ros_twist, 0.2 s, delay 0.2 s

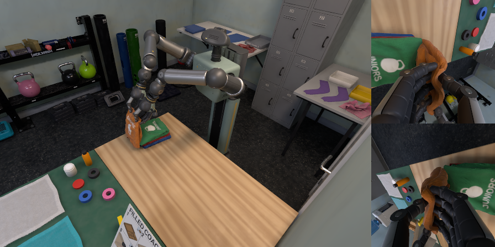R 649 -46 1016, 47 12 -87, -88 5 -47, 5, tips 0 -16 145, 23 2 145, 0 7 147, -23 -1 146. L 654 50 1012, 47 -15 -87, 88 2 47, 5, tips 0 17 145, 23 0 145, 0 -5 148, -23 2 145. Base. Camera 984 969 1824, -44 -61 -66, -82 56 3

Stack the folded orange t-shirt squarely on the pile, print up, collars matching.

right_twist: {linear: {x: -0.109, y: 0.008, z: -0.054}, angular: {x: 0.01, y: -0.20, z: 0.00}}
right_gripper: {position: 0.000}
right_thumb: {thumb_x: 0.000, thumb_y: 0.000, thumb_z: 0.000}
right_index: {index_x: 0.000, index_y: 0.000, index_z: 0.000}
right_middle: {middle_x: 0.000, middle_y: 0.000, middle_z: 0.000}
right_ring: {ring_x: 0.000, ring_y: 0.000, ring_z: 0.000}
left_twist: {linear: {x: -0.110, y: 0.004, z: -0.054}, angular: {x: 0.01, y: -0.20, z: 0.04}}
left_gripper: {position: 0.000}
left_thumb: {thumb_x: 0.000, thumb_y: 0.000, thumb_z: 0.000}
left_index: {index_x: 0.000, index_y: 0.000, index_z: 0.000}
left_middle: {middle_x: 0.000, middle_y: 0.000, middle_z: 0.000}
left_ring: {ring_x: 0.000, ring_y: 0.000, ring_z: 0.000}
cmd_vel: {linear: {x: 0.000, y: 0.000}, angular: {z: 0.00}}
